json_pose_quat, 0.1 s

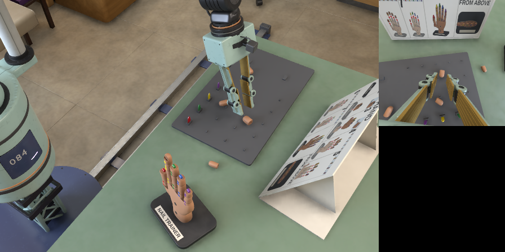R 631 462 76, 30 -10 -95, -29 -96 1, 32. Base. Camera 972 -275 968, -37 51 -78, 84 55 -5
{"arm": {"position": [0.631, 0.462, 0.076], "rotation": [0.027, 0.977, -0.143, 0.158], "gripper": 0.032}, "base": [0.000, 0.000, 0.000]}

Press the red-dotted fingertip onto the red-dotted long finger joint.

{"arm": {"position": [0.631, 0.462, 0.075], "rotation": [0.025, 0.977, -0.143, 0.159]}}
